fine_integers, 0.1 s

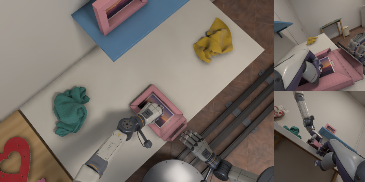R 275 -206 761, 86 10 -50, 50 5 87, 19, tips 15 30 124, 21 64 125, 4 64 125, -12 64 122, -28 66 109. L 423 -204 794, -22 -36 -91, -10 93 -35, 0, tips 21 -44 80, 17 -47 124, 6 -44 74, -10 -40 66, -23 -39 60. Base. Camera 389 -26 1816, 18 -16 -97, -67 -75 0
27463,-20563,76056,15105,16866,9756,1948,1495,2968,12425,2117,6399,12545,413,6432,12496,-1235,6426,12153,-2756,6642,10936,42318,-20406,79407,898,-28552,5363,0,2130,-4416,8015,1745,-4720,12402,616,-4372,7428,-1033,-4012,6601,-2252,-3896,5989,0,0,0

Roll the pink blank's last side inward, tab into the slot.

28931,-21319,76773,14958,16858,9882,1956,1485,2934,12456,2114,6324,12565,410,6425,12499,-1238,6420,12155,-2760,6625,10934,42211,-20269,77683,922,-28577,5096,0,2129,-4426,7994,1646,-4920,12502,616,-4373,7421,-1033,-4013,6592,-2230,-3881,6066,-3,-8,0
